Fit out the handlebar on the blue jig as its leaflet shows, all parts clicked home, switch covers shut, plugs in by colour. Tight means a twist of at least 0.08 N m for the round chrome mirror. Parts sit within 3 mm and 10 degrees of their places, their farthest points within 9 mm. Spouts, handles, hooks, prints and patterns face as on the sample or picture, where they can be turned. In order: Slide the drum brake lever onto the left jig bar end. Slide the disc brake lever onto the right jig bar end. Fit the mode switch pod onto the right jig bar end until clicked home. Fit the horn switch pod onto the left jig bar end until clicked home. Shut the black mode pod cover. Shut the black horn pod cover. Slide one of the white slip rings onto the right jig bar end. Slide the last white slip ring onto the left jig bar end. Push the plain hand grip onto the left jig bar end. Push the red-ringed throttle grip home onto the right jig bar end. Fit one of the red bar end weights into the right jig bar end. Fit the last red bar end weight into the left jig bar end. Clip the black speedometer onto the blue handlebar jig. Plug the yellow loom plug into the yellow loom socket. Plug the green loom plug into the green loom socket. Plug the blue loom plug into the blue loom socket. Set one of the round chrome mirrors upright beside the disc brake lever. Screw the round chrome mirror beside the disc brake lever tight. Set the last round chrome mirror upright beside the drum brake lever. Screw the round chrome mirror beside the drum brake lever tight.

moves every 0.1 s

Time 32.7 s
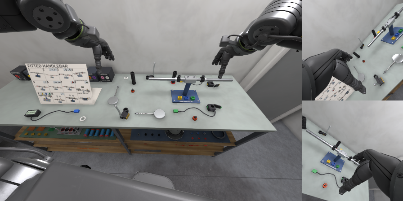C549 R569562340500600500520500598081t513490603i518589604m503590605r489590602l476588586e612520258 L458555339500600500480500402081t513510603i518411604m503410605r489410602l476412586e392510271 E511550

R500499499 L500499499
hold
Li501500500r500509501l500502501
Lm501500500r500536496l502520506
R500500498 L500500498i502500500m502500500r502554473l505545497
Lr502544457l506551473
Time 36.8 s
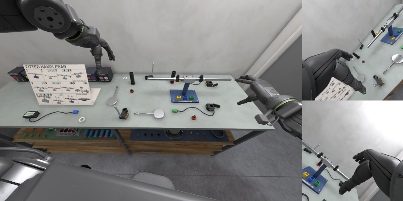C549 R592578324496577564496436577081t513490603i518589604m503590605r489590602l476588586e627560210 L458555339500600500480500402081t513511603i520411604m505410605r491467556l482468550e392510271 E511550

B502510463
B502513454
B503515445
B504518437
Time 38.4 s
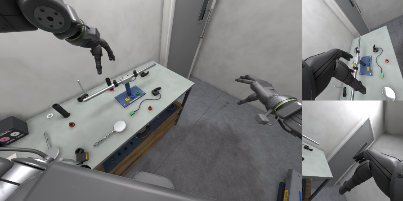C549 R593578324496577564496436577081t513490603i518589604m503590605r489590602l476588586e627560210 L458555339500600500480500402081t513511603i520411604m505410605r491467556l482468550e392510271 E511550

B502510462
B501507472
B501505483
hold
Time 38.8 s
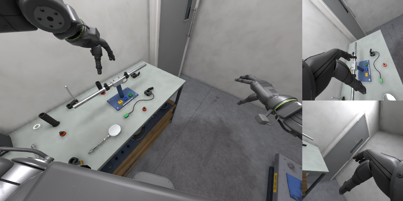C549 R593578324496577564496436577081t513490603i518589604m503590605r489590602l476588586e627560210 L458555339500600500480500402081t513511603i520411604m505410605r491467556l482468550e392510271 E511550

hold
L497501499500499500500i500501500 B500500500
L486510501501495499500t500494501i500509501m500506500
L472521504501490498500t500489501i500514501m500512500
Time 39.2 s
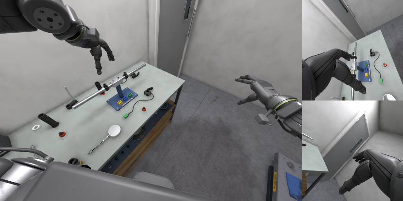C549 R592578324496577564496436577081t513490603i518589604m503590605r489590602l476588586e627560210 L457556339500600500482500402081t513509604i520414605m505412605r491467556l482468550e391510271 E511550

L457532507502486496500t500489501i500513501m500512500
L448537509503483496500t500489500i500505500m500511500
L443541510503482496500t500495500i500503500m500505500
L442542510503481496500t500498500i500499500m500501500
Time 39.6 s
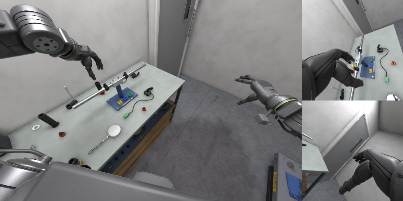C549 R593578324496577564496436577081t513490603i518589604m503590605r489590602l476588586e627560210 L442567343505600503499503400057t513496604i520426606m505426605r491467556l482468550e382524268 E511550

L443543510503480496500t500490500i500505500m500505500r500499499l501499499e476560487
L446543510503480496500t500498500i500501500m500502500r500499500l501500500e484539483
L446543509502480496500t500491500i500504500m500505500r500500499l500500499
L445543508502481497500t500503500i500499500m500499500r500500501l500500501
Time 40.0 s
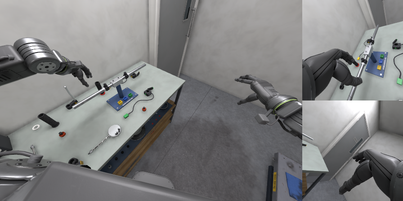C549 R593578324496577564496436577081t513490603i518589604m503590605r489590602l476588586e628560210 L424581347510599507522505403049t513491605i520428606m505429605r492466555l482467550e376539263 E511550

L443543508503480497500l500500501
L442543508503480497500l501500500
L441542509503480496500
L441542510503480496500r500500499
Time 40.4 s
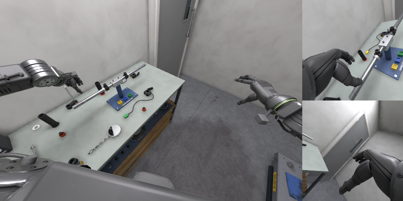C549 R593578324496577564496436577081t513490603i518589604m503590605r489590602l476588586e627560210 L406596351513598512543506410053t513493605i520428606m505428605r492466556l483467550e375537259 E511550

L442542510503480496500
L443542509503480496500
L443542509503480497500
L443542509503480497500
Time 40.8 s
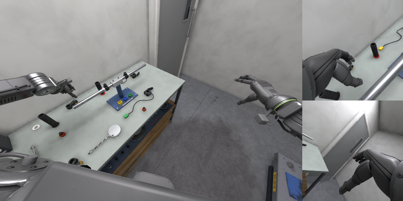C549 R593578324496577564496436577081t513490603i518589604m503590605r489590602l476588586e627560210 L387610355515597518562505422053t513494605i520428606m505428605r492466555l483467550e375542261 E511550

L443542509503480497500
L443543509503480496500
L442542510503480496500
L442542510503480496500
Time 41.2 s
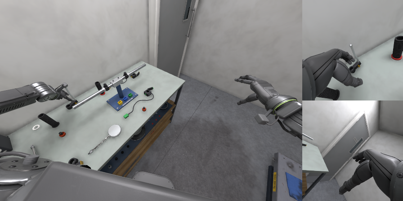C549 R593578324496577564496436577081t513490603i518589604m503590605r489590602l476588586e627560210 L369625359515596524578504438053t513494605i520428606m505428605r492466555l483467550e375552265 E511550

L443542509503480496500
L445541509503480497500
L453535507502482497500
L462528505502486498500
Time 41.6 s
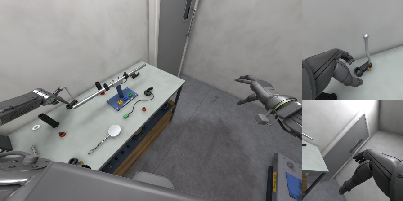C549 R593578324496577564496436577081t513490603i518589604m503590605r489590602l476588586e628560210 L351638363514594530590501456053t513494605i520428606m505428605r492466555l483467550e377567271 E511550

L476517502501491499500
hold
hold
L499499499
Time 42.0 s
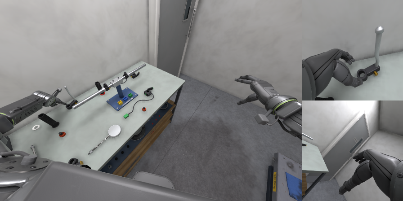C549 R593578324496577564496436577081t513490603i518589604m503590605r489590602l476588586e628560210 L345643364513594531593500463053t513494605i520428606m505428605r492466555l483467550e380573274 E511550

hold
hold
L500510501
L501520502
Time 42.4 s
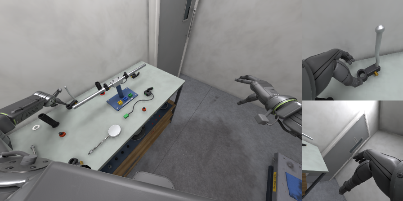C549 R593578324496577564496436577081t513490603i518589604m503590605r489590602l476588586e628560210 L345645365513594531593500463053t513494605i520428606m505428605r492466555l483467550e380574274 E511550

L502527503
L503527504
L503525504
L503522504
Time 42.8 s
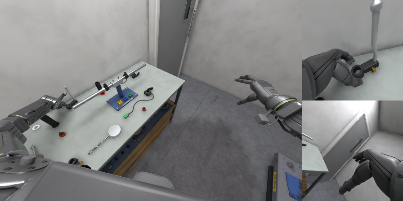C549 R593578324496577564496436577081t513490603i518589604m503590605r489590602l476588586e628560210 L346654366513594531593500463053t513494605i520428606m505428605r492466555l483467550e384581278 E511550

L502514503
hold
hold
Lt500498500i500502500m500503500
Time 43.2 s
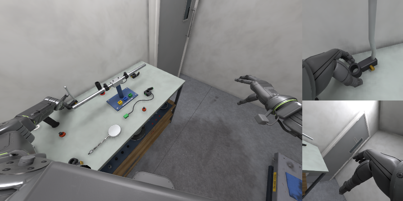C549 R593578324496577564496436577081t513490603i518589604m503590605r489590602l476588586e627560210 L346657367513594531593500463053t513494605i520428606m505428605r492466555l483467550e386584280 E511550

Lt500496500i500504500m500505500
Lt500496500m500505500
Lt500496500i500504500m500505500
Lt500496500i500505500m500505500
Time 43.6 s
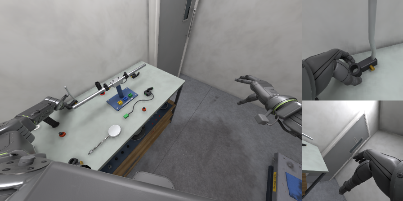C549 R593578324496577564496436577081t513490603i518589604m503590605r489590602l476588586e627560210 L346657367512594531593500463043t513489605i520432606m505434605r492466555l483467550e386584280 E511550

Lt500496500i500505500m500505500
Lt500496500i500505500m500505500
Lt500496500i500506500m500505500
Lt500496500i500506500m500505500
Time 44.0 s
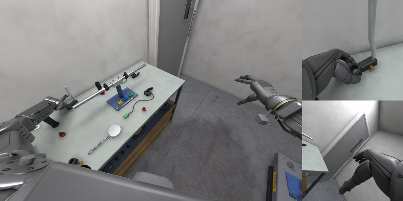C549 R593578324496577564496436577081t513490603i518589604m503590605r489590602l476588586e628560210 L346657367512594531593500463033t513485605i520439606m505440606r492466555l483467550e386584280 E511550

Lt500495500i500506500m500501500
Lt500498499i500502499m500501499
Lt501485497i499507498m500507498r500500499l500500499
Lt502471491i498514496m500514495r500500497l500500498
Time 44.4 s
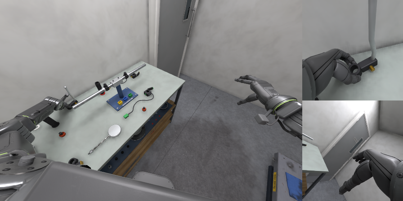C549 R593578324496577564496436577081t513490603i518589604m503590605r489590602l476588586e628560210 L346657367512594531593500463030t513484604i520441605m505441605r492466555l482467549e386584280 E511550

Lt504463486i498519494m499518493
Ll500500498
Lt504464485i498519493m499519492r500500498l501500498
Lt503467487i497517494m500517493r500500498
Lt502474492i498513496m501514495r500500498l501500498
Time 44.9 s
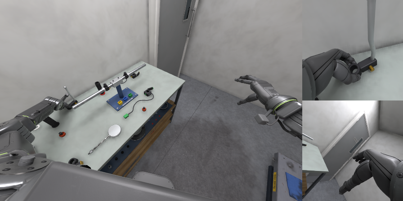C549 R593578324496577564496436577081t513490603i518589604m503590605r489590602l476588586e627560210 L346657367512594531593500463028t513482604i520442605m504441605r492466552l483467547e386584280 E511550

Lr500500498l500500498
Lr500500498
Lr500500498l500500498
hold
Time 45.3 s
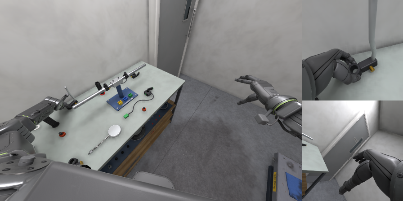C549 R593578324496577564496436577081t513490603i518589604m503590605r489590602l476588586e628560210 L346657367512594531593500463028t513483605i521442605m506441605r492467549l482467544e386584280 E511550

hold
L501498498
Lr500499499l500499500
hold
hold
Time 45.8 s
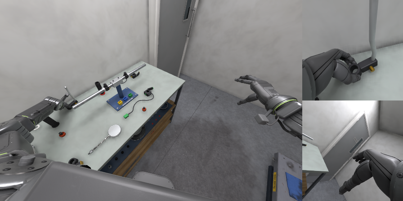C549 R593578324496577564496436577081t513490603i518589604m503590605r489590602l476588586e628560210 L346657367513594531593500463029t513483605i521442605m506441605r492466548l482466543e386584280 E511550

L500489499
L500480499
L500474499t503473491r499499499l500499499
L501475498
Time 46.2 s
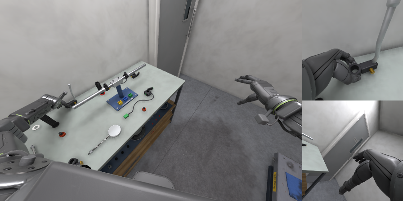C549 R593578324496577564496436577081t513490603i518589604m503590605r489590602l476588586e628560209 L346651367512594531593500463029t513483605i521442605m506441605r492465547l482466543e384581278 E511550

L501481498501501500500
Lt504469489i497515495m499515494r500499500
L501495499t504466487i497517494m499517493
Lt505463485i497519494m499518493
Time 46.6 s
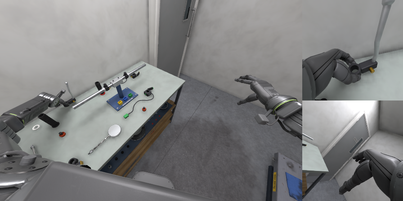C549 R593578324496577564496436577081t513490603i518589604m503590605r489590602l476588586e628560210 L346648367513594532593500462028t513483605i519442605m506442605r491464547l482465543e382578277 E511550

hold
hold
L513488499501498495500
L527478499501497489500
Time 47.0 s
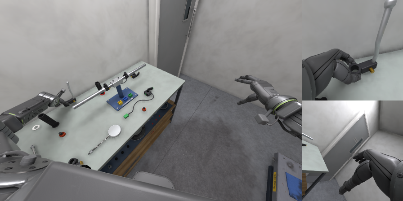C549 R593578324496577564496436577081t513490603i518589604m503590605r489590602l476588586e628560209 L348646367515594532593498463028t514483605i519442606m506442605r491464547l482465543e382577276 E511550

L540467499501496483500
L548462499502496480500
L552459499502496478500
L554459499502496477500
